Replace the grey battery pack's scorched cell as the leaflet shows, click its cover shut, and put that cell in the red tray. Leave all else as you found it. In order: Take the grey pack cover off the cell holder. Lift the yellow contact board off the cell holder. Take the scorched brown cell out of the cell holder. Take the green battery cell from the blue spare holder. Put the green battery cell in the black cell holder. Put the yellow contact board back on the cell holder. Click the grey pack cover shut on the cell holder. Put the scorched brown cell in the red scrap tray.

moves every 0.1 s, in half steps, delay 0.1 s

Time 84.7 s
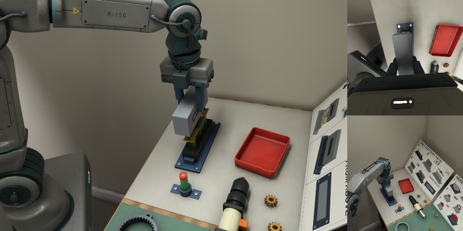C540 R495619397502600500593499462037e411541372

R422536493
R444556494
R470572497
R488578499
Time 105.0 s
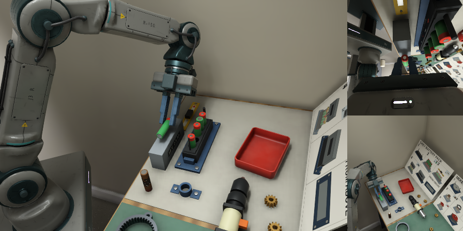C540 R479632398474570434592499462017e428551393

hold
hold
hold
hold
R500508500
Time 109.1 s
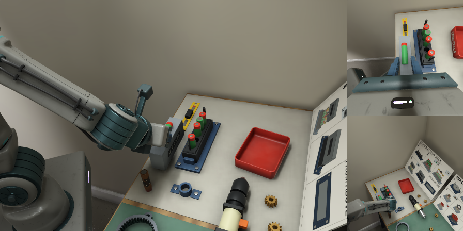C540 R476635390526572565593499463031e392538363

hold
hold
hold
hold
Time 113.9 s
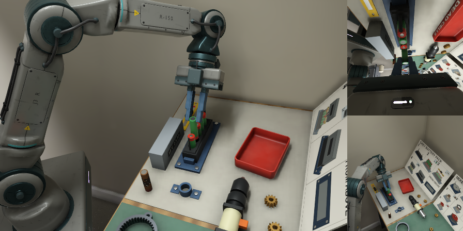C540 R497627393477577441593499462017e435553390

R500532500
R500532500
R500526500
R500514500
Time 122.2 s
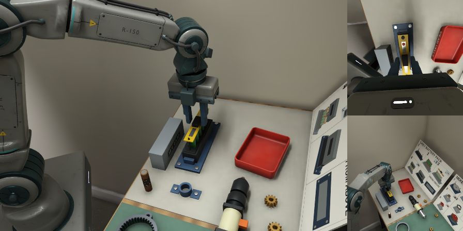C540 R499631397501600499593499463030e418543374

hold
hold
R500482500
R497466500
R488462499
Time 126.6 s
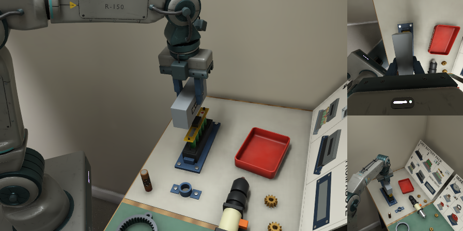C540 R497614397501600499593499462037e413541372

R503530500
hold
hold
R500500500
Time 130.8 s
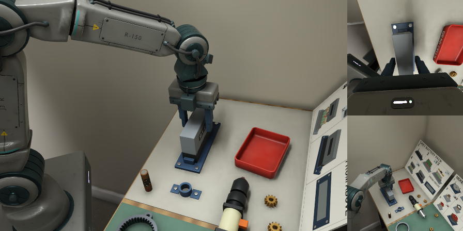C540 R499635397501600499593499462054e420544374

R496434495497500500500
R489442489492500504482
R469466471481500508500
R451492449469500514500
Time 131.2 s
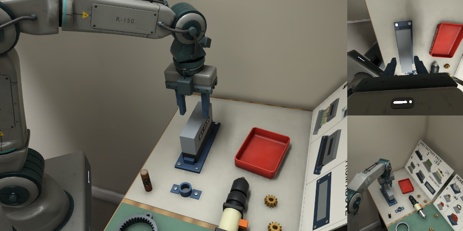C540 R497623396500600495593499462037e416542373

R434508431458500518500
R426512422452500519500
R421514419450502519500
R421512419448502521500
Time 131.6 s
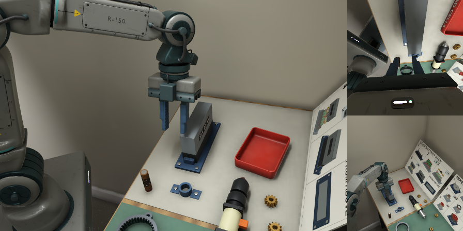C540 R483624381488593466593499463036e412541373

R426512422451500520500
R433512430455500518500
R451520449467500513500
R472526471481500508500
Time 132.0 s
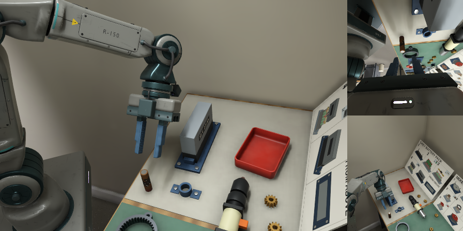C540 R468627366476575438593498462036e410541374

R487518487
R495506496
R498500499499500502500
hold
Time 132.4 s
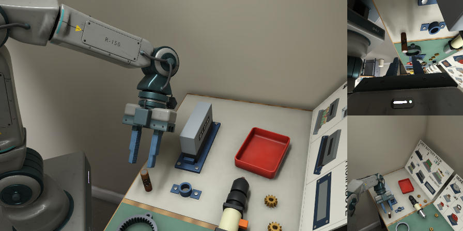C540 R466630363475571434593498463036e411541374

R502502501500500500500
hold
R500500500
hold
R500502500
R502520501
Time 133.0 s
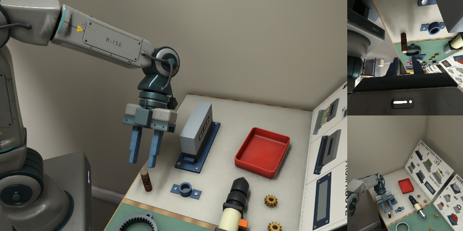C540 R466630363474571434593499462036e411541375

R503536502
R503542502
R502534501
R500520500
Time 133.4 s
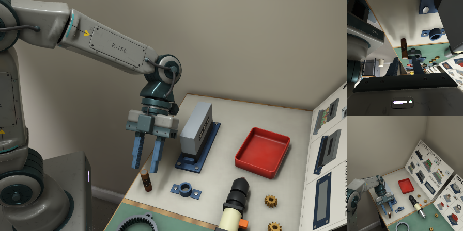C540 R467636364474571434593499462036e415542376

hold
hold
R500500500500500500476
hold
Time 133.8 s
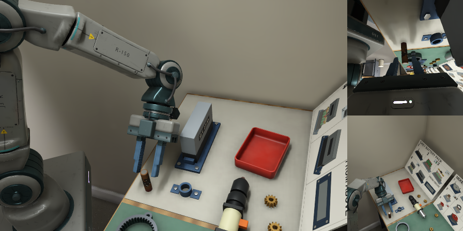C540 R467639364474571434593499462036e417543376

hold
hold
hold
R500500500500500500493
R500500500500500500504
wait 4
R500476500
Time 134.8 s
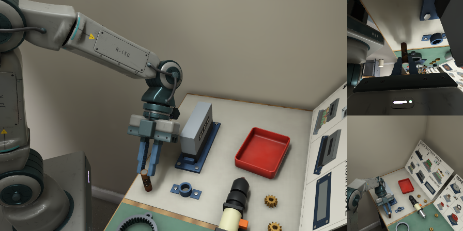C540 R467639364474571434593499463017e417543377

R502450501
R508428503504502498500
R522420507507502498500
R547424511512504494500
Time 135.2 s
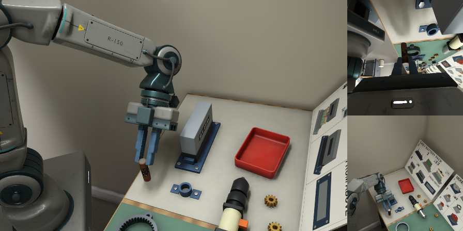C540 R467630364475572435593498462017e412541375

R569436518520504490500
R590456522525506487500
R602474526527506485500
R608486528529506485500
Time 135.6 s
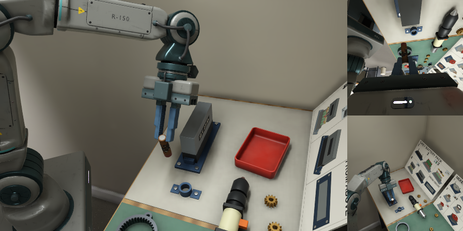C540 R483615368478583448591498458017e414542374

R609490529531506483500
R610492528531506483500
R612492529531506483500
R612492529531508483500
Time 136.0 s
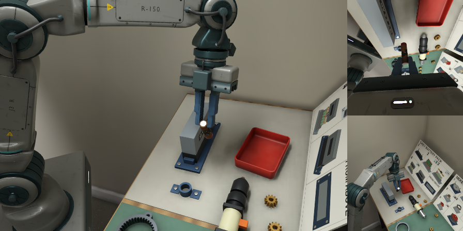C540 R506613374486594468589498454017e427546375

R609494529532508482500
R608510528531506483500
R602528526528506484500
R578552520521506489500
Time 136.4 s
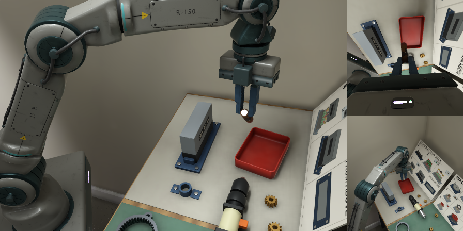C540 R529613380496599490586498449017e442555374

R550568514515504491500
R527570508
R510558503504500498500
R502534501
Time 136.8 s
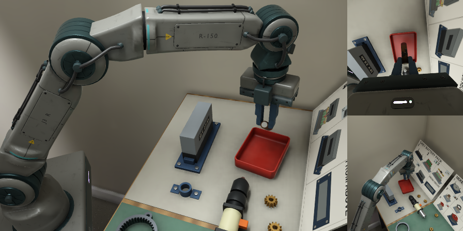C540 R539626383501600499584499447017e450561372

R500512500
hold
hold
hold
R499522502
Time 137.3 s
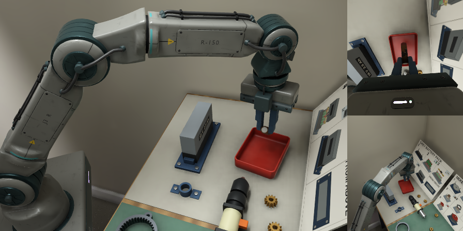C540 R539629383501600500585499447017e451561372

R499542504
R497552500
R495544496
R491536488
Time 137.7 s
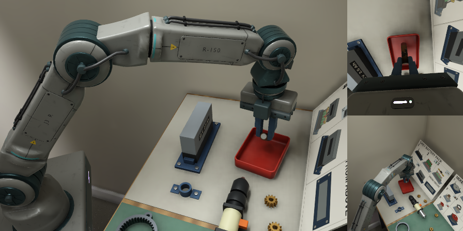C540 R539635383501600500585499447017e452562372

R492530484
R491530483
R492534484
R494532488
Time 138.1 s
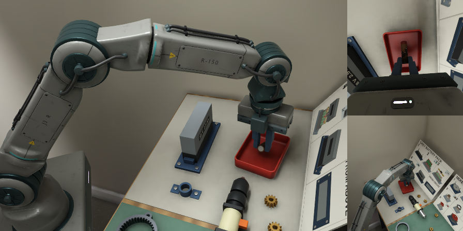C540 R537643380501600500585499447017e451562371

R496528492
R498520496
hold
hold
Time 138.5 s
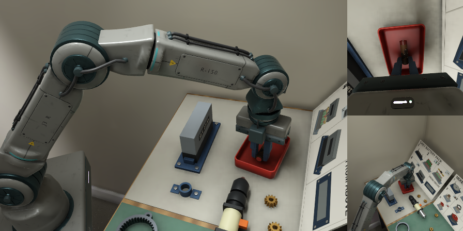C540 R536648379501600500585499447017e452562370

hold
R500500500500500500500
hold
hold
hold
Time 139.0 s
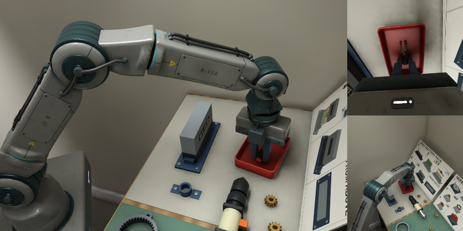C540 R536648379501600501585499447017e451562370

R500500500500500500513
hold
hold
hold
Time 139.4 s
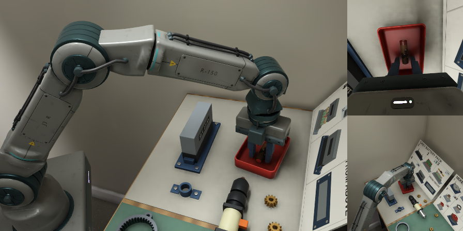C540 R536649379501600501585499447030e451562370

R500492500
R500476500497500500500
R500456500
R498440499
R498426499500500500530
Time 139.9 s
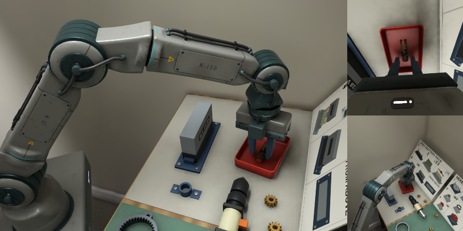C540 R536644379501600499585499447030e450561370

R499410502
R499402502
R499400502
R497400500
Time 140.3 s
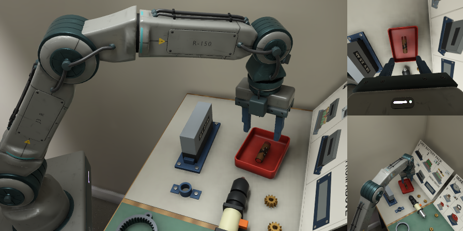C540 R536626379501600499585498447060e447558370

R497404500
R499418502
R500442500
R500464500
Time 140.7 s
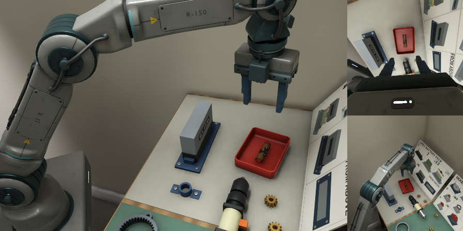C540 R535606379502600499585498447060e447558370

R500484500
hold
hold
R500500500
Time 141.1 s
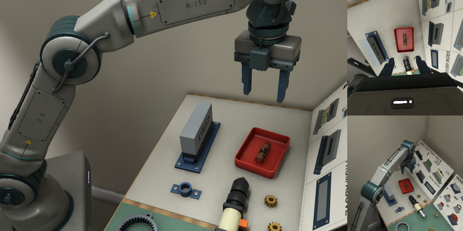C540 R535601379501600499585498447060e448559370

hold
hold
hold
hold
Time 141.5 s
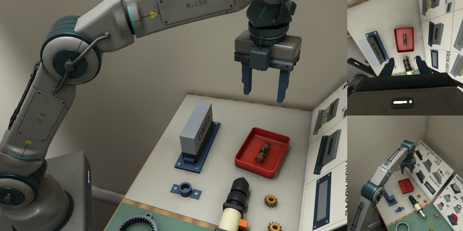C540 R535601379501600499585499447060e448559370

hold
hold
hold
hold
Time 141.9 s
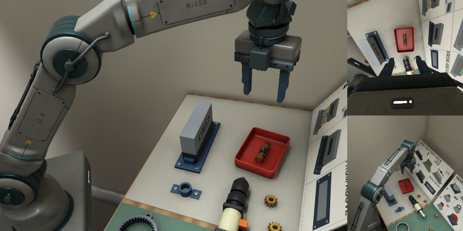C540 R535601379501600499585499447060e448559370

done
